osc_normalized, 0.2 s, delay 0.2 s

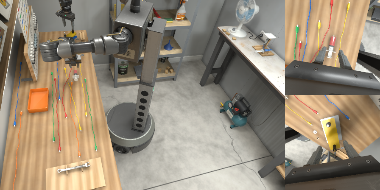R 623 -158 1080, 0 0 -100, 98 -17 0, 68. L 438 167 963, 16 -30 -94, -89 -46 0, 40. Base. Camera -222 1304 2050, 7 -68 -73, -97 -22 12

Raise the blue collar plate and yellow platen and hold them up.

[-0.002, 0.001, -0.173, 0.000, 0.000, 0.000, -0.24, 0.000, 0.000, 0.000, 0.000, 0.000, 0.000, 0.27, 0.000, 0.000, 0.000]
